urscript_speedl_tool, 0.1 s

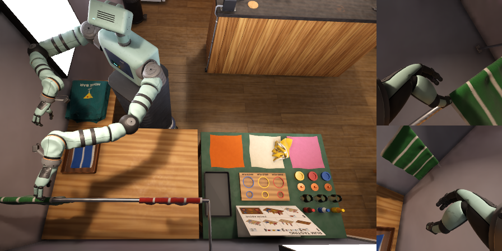R -686 992 405, -21 93 -32, -50 -38 -78, 44, tips 12 11 104, 18 68 105, 3 68 105. L -524 859 57, -25 84 -49, 0 50 87, 41, tips 13 -13 104, 18 -66 105, 3 -66 105. Base. Camera 1495, 4 93 37, 100 -4 0

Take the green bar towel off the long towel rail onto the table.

speedl(in_tool([0.000, 0.000, 0.000, 0.00, 0.00, 0.00]), a=5) # right
rq_move(117) # right
set_thumb([0.000, 0.000, 0.000]) # right
set_index([0.000, 0.000, 0.000]) # right
set_middle([0.000, 0.000, 0.000]) # right
speedl(in_tool([0.005, -0.002, 0.065, 0.00, 0.00, 0.00]), a=5) # left
rq_move(152) # left
set_thumb([0.002, -0.060, -0.010]) # left
set_index([0.000, 0.018, -0.010]) # left
set_middle([0.000, 0.016, -0.010]) # left
set_base([0.000, 0.000, 0.00])
